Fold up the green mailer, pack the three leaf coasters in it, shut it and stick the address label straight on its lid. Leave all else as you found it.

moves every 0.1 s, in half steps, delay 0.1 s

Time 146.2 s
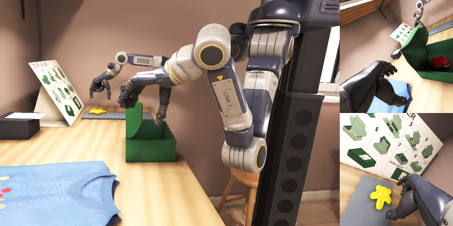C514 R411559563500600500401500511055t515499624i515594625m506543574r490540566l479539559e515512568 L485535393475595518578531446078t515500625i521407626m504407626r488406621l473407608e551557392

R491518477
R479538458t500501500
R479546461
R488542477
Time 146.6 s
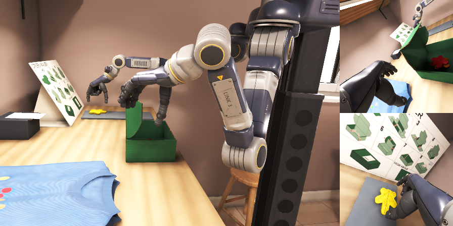C514 R407566557501600500401501511054t515500624i515594625m506543574r490540566l479539559e511514561 L485535393475595518578531446078t515500625i521407626m504407626r488406621l473407608e551557392

R497538490
R503536498
R503536500
R502532499
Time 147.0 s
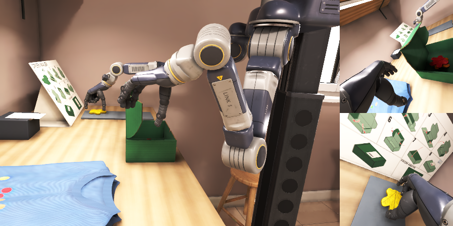C514 R406574556501600500401501511054t515500625i515594625m506543574r490540566l479539559e510516558 L485535393474595518578531446078t515500625i521407626m504407626r488406621l473407608e551557392

R502518499
hold
R504498499
hold
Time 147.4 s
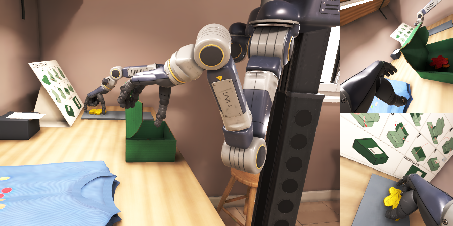C514 R406578555500600500401500511054t515500624i515594625m506543574r490540566l479539559e510517556 L485535393475595518578531446078t515500625i521407626m504407626r488406621l473407608e551557392

hold
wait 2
R503498500498500501500
hold
hold
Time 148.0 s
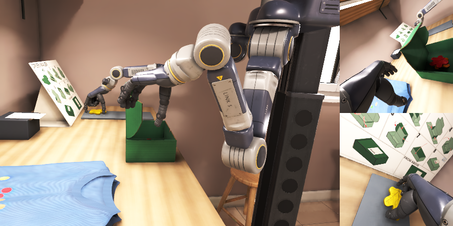C514 R406578555500600500401500511054t515500625i515594625m506543574r490540566l479539559e510518557 L485535393475595518578531446078t515500625i521407626m504407626r488406621l473407608e551557392

Rt500508500i500492500
Rt500511500i500488500
Rt500511500i500488500
Rt500510500i500488500
R503498500t500510500i500488500
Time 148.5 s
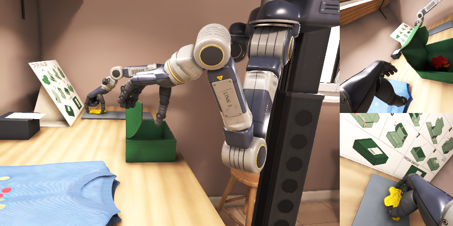C514 R406578555500600500401500511037t515510625i515582625m506543574r490540566l479539559e510518557 L485535393475595518578531446078t515500625i521407626m504407626r488406621l473407608e551557392

Rt500499500i500492500
Rt501502500i501496500m500500499
Rt501509499i501492499m500500497r500500497l500500498
Rt501516498i501488498l501500497
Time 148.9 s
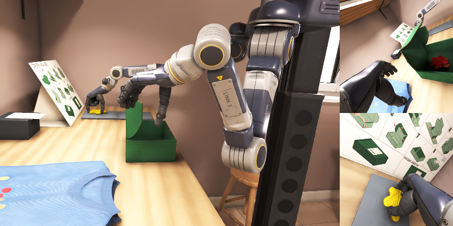C514 R406578555500600500401500511035t515511625i515578626m506543574r490540566l479539559e510517557 L485535393475595518578531446078t515500625i521407626m504407626r488406621l473407608e551557392

Rt501514498i501488498m500500497r500500497
R504498499t501516498i502484497m500500497r500500497l501501497
Rm500500497r500500497
Rm500500497r500500497l500500498
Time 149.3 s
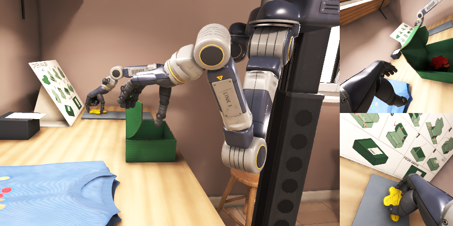C514 R406578555500600500401500511031t515514624i515577625m506544570r490540562l479540556e510518557 L485535393475595518578531446078t515500625i521407626m504407626r488406621l473407608e551557392

Rm500500497r500500497l500500498
hold
Rm500500497r500501498l500501498
hold
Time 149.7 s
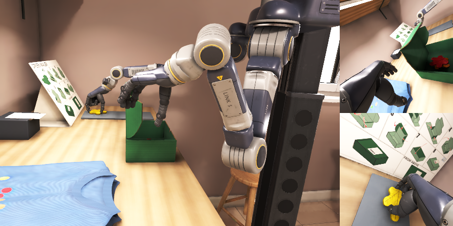C514 R406578555500600500401500511031t515514624i516577625m506544566r491540559l479540553e510518557 L485535393475595518578531446078t515500625i521407626m504407626r488406621l473407608e551557392

hold
Rm500501498r499501499l500501499
hold
R503484500
R503458500r500501499
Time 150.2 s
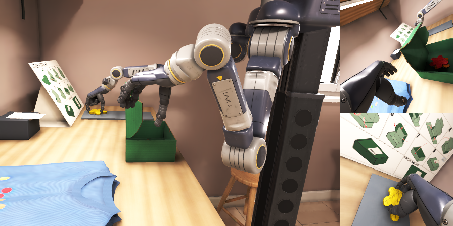C514 R406577555500600500401500511031t515514624i516577625m506545563r490542557l478541552e510518557 L485535393475595518578531446078t515500625i521407626m504407626r488406621l473407608e551557392

R508430497e504476526
R516410491500498500500e510472535
R538420477500494500500e522488544
R564452459500488500500e539510551
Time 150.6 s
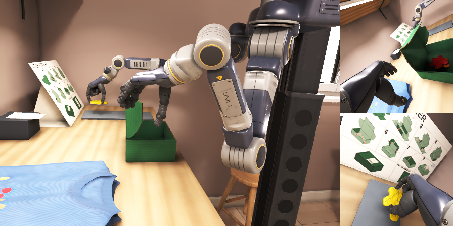C514 R410560553499600500400499509031t515514624i516577625m506545563r490542556l478541551e514514566 L485535393475595518578531446078t515500625i521407626m504407626r488406621l473407608e551557392

R583480447500486500500
R589490443499484498500
R589494443499484498500
R589496443500484497500
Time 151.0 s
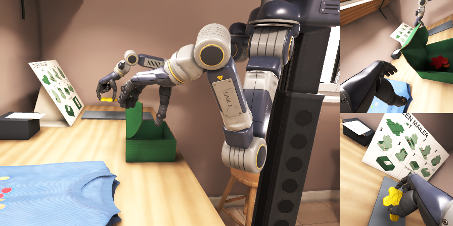C514 R429557541499600500400499498031t515514624i516577625m506545563r490542556l478541551e525521575 L485535393475595518578531446078t515500625i521407626m504407626r488406621l473407608e551557392

R589496443500484497500e537522520
R588494441499484498500e536518519
R588494441499484498500e535520514
R588494441499484498500e529518509
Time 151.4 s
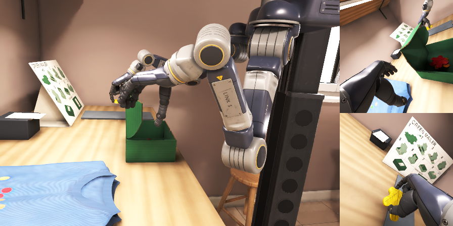C514 R445556530499600500401499487031t515514624i516577625m506545563r490542556l478541551e532525578 L485535393475595518578531446078t515500625i521407626m504407626r488406621l473407608e551557392

R588494441499484498500e526518506
R589494443500484497500e522518504
R589496443500484497500e517516500
R587494442500484500500e514514499
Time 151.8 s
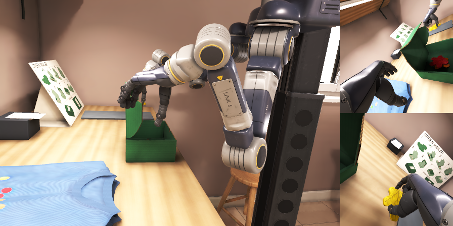C514 R465555517500600500403500476031t515514624i516577625m506545563r490542556l478541551e539529580 L485535393475595518578531446078t515500625i521407626m504407626r488406621l473407608e551557392

R587494442500484500500e509512496
R588494441499484498500e503512493
R586496438500482497500e492510489
R577496432502482499500e476508478
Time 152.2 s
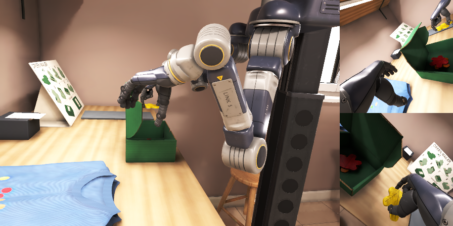C514 R484554504499600500407499464031t515514624i516577625m506545563r490542556l478541551e541532579 L485535393475595518578531446078t515500625i521407626m504407626r488406621l473407608e551557392

R559498421500484500500e456506463
R532502408499484498500e434502447
R510504399499482498500e424496432
R499506397500484500500e426492425
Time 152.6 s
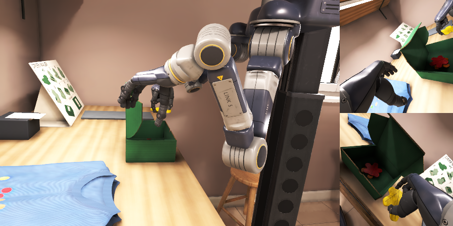C514 R494554482500600500413500451031t515514624i516577625m506545563r490542556l478541551e528533567 L485535393475595518578531446078t515500625i521407626m504407626r488406621l473407608e551557392

R495508398500486500500e435492421
R492510400500488500500e444492419
R488518402498490501500e455494421
R481526405498494501500e468498425
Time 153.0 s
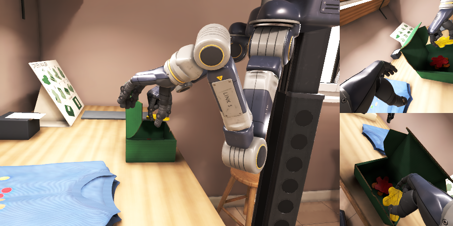C514 R492557459500600501418501443031t515514624i516577625m506545563r490542556l478541551e514531549 L485535393475595518578531446078t515500625i521407626m504407626r488406621l473407608e551557392

R480544425e484506440
R483564456e503518470
R489564481e514524492
R495548496e517520503
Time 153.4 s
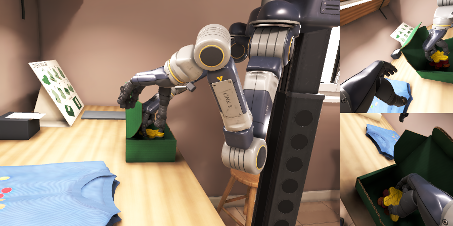C514 R488570447500600501419501442031t515514624i516577625m506545563r490542556l478541551e513534540 L485535393475595518578531446078t515500625i521407626m504407626r488406621l473407608e551557392

R500530503e512514506
hold
hold
hold
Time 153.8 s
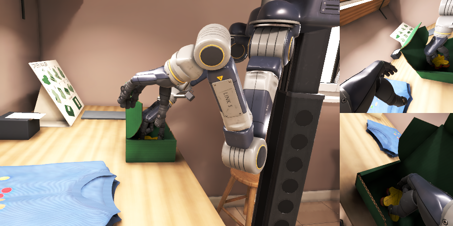C514 R488574447500600500419500442031t515514624i516576625m506545563r490542556l478541551e515535540 L485535393475595518578531446078t515500625i521407626m504407626r488406621l473407608e551557392

hold
hold
R501500504
hold
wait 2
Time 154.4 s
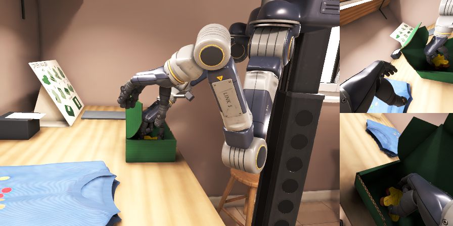C514 R488574447500600500419500442031t515514624i516577625m506545563r490542556l478541551e515535541 L485535393475595518578531446078t515500625i521407626m504407626r488406621l473407608e551557392

Rt501508499i500492499
Rt501500500i500500501
Rt500498500i500502500
Rt500497500i501503500
Rt499496500i500504500
Rt500492500i500508500m500499503r500499502l500499502
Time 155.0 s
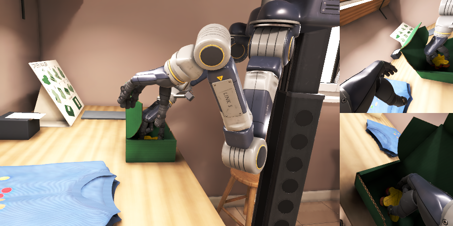C514 R488574447500600500419500442034t516512624i516579626m506545563r490542556l478541551e515535541 L485535393475595518578531446078t515500625i521407626m504407626r488406621l473407608e551557392

Rt499484500i499514500m500499506r500499504l500499504
Rt500483499i499514499m500500506l500499503
Rt500486498i500508499m500500506r500499506l501499505
Ri500502500m500500506
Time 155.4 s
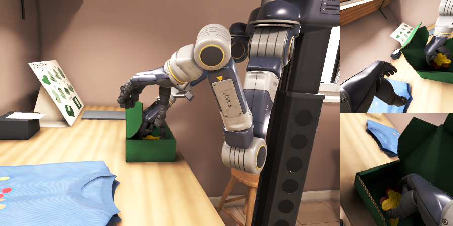C514 R488574447500600500419500442054t515499625i515593626m506544568r490541560l478540554e515535541 L485535393475595518578531446078t515500625i521407626m504407626r488406621l473407608e551557392

Rr500499505l501499504
Rt500499500r500500502l500500502
R504478502t500501501l500500501
R506442505t500502501r500500501
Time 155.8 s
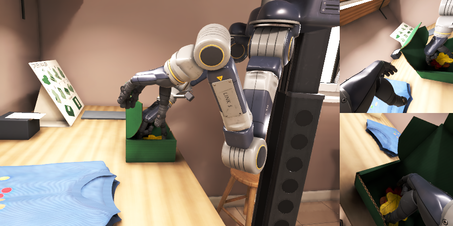C514 R488573448500600500419500442061t515492623i515595626m506544574r490540565l479539559e515535541 L485535393475595518578531446078t515500625i521407626m504407626r488406621l473407608e551557392

R514424519t500503501
R524432544t500504501e494478529
R531448564t500505501e506486550
R536458573t500504500e517496557
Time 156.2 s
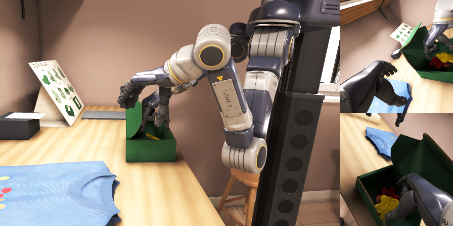C514 R491559454500600500419500442058t515496625i515595626m506544574r490540566l479539559e514531547 L485535393475595518578531446078t515500625i521407626m504407626r488406621l473407608e551557392

R538468576e526502560
R538474579e534502564
R540476579e541502567
R542478578e547504565
